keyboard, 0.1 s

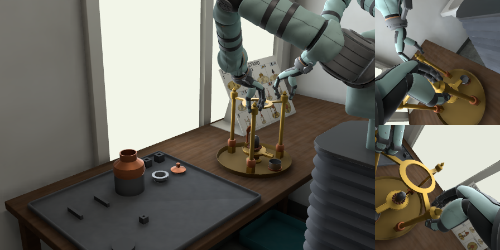R 347 451 1459, 0 100 0, -82 0 57, 29, tips 12 18 104, 21 58 105, 6 60 105. L 220 453 1328, -1 100 0, -79 -1 -61, 28, tips 13 -19 104, 20 -60 106, 5 -60 105. Base. Camera 698, 0 36 93, 100 0 0

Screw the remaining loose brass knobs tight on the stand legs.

R> q6 z4 L> q11 z3
